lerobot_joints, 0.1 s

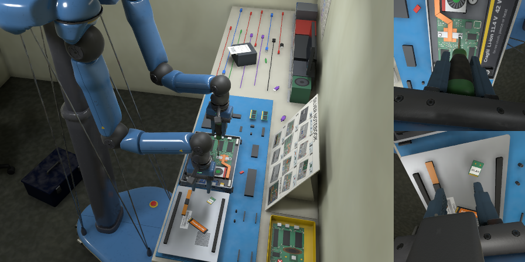R joints 5 1 104 0 -105 -95, 436 -249 109, 0 0 -100, 100 -1 0, 44. L joints -30 15 97 0 -112 113, 460 -3 171, 0 0 -100, -99 12 0, 30. Torso joints 835. Base. Camera 624 -1194 1259, -15 73 -67, 98 20 -1
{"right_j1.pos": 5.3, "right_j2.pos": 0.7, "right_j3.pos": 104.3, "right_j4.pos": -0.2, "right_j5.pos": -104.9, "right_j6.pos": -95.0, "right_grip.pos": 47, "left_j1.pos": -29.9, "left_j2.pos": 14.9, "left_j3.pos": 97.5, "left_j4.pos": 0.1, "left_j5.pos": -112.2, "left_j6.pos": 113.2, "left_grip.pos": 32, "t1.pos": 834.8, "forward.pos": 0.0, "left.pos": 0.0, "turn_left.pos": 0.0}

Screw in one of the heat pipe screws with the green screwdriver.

{"right_j1.pos": 5.2, "right_j2.pos": 0.7, "right_j3.pos": 104.2, "right_j4.pos": -0.2, "right_j5.pos": -104.9, "right_j6.pos": -95.0, "right_grip.pos": 47, "left_j1.pos": -29.8, "left_j2.pos": 14.9, "left_j3.pos": 96.7, "left_j4.pos": 0.2, "left_j5.pos": -111.5, "left_j6.pos": 108.4, "left_grip.pos": 21, "t1.pos": 834.8, "forward.pos": 0.0, "left.pos": -0.2, "turn_left.pos": 0.0}
